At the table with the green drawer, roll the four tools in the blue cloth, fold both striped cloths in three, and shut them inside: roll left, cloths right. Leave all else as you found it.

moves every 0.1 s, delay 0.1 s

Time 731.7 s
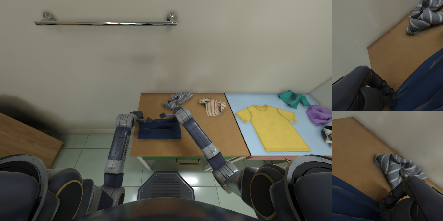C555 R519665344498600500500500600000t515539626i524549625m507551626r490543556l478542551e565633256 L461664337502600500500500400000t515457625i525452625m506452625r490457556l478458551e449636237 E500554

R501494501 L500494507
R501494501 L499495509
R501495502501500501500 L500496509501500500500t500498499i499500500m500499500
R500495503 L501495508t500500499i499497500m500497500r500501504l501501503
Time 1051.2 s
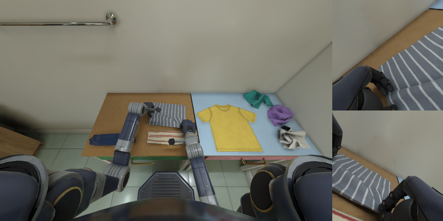C554 R526661333490589545512457589000t515535625i524545624m507548625r490543556l478542551e538624209 L474663360509600499491500400025t515473624i524433625m506433625r490459563l479461559e449632261 E500554

L500501501r500500502
L500501501m500499501
hold
Lr500501501
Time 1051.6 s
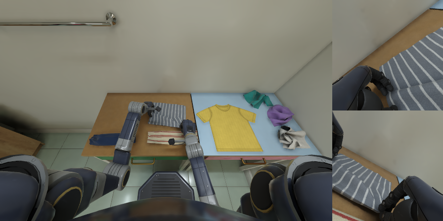C554 R526661333490589545512457589000t515535625i524545624m507548625r490543556l478542551e538624209 L474664361509600499491500400026t515474625i524433625m506433625r490459565l479461560e449632262 E500554

Lm501498501
hold
L500500499t499501500i500498501m500495501
L500498499i500498500
L500495498t499502499m500495500
L500490496502499500500t500501500m500497500
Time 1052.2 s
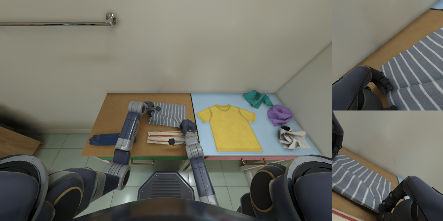C554 R526661333490589545512457589000t515535625i524545624m507548625r490543556l478542551e538624209 L474663361509600499491500400029t515475625i524431625m506430626r490460566l479461560e449632262 E500554

L500486495503499500500m500501500
L500484493503500500500m500502500
L500485491503500499500
L500488487504500499500
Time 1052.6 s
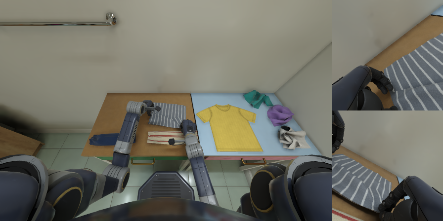C554 R526661333490589545512457589000t515535625i524545624m507548625r490543556l478542551e538624209 L474657359509600503492504400030t515476625i524431625m506430626r490460566l479461560e449632260 E500554

L499491483505499500500
L499494479506499500500
L499495477507500499500
L499496478506500499500
